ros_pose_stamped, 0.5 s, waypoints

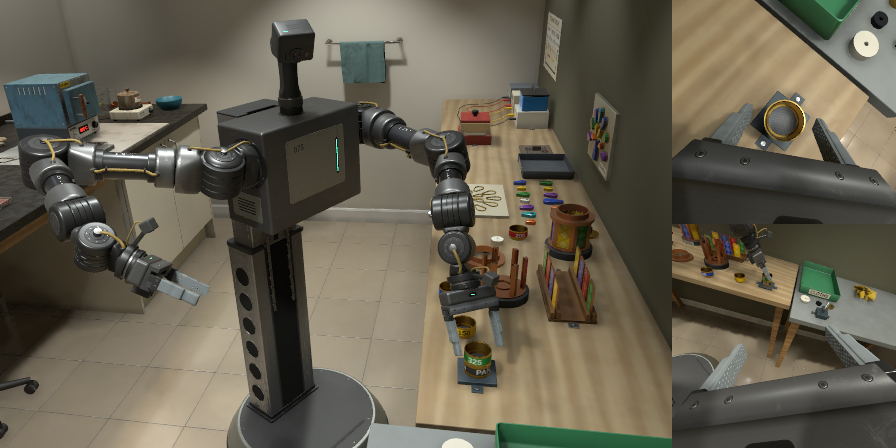R 312 -523 1105, 72 51 -46, 68 -62 39, 110. L 691 -117 922, 45 -28 -85, -52 -85 0, 85. Base. Camera 1164 -1028 1673, -63 66 -42, 74 67 -5
right_pose: {position: {x: 0.3125, y: -0.5235, z: 1.1051}, orientation: {x: -0.735, y: -0.436, z: -0.518, w: 0.041}}
right_gripper: {position: 0.1100}
left_pose: {position: {x: 0.6906, y: -0.1169, z: 0.9216}, orientation: {x: 0.925, y: -0.260, z: 0.267, w: 0.075}}
left_gripper: {position: 0.0846}
base: {forward: 0.0000, left: 0.0000, turn_left: 0.000}

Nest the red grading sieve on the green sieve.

right_pose: {position: {x: 0.3122, y: -0.5229, z: 1.1055}, orientation: {x: -0.735, y: -0.437, z: -0.518, w: 0.041}}
left_pose: {position: {x: 0.6498, y: -0.0304, z: 0.9835}, orientation: {x: 0.935, y: -0.221, z: 0.271, w: 0.063}}
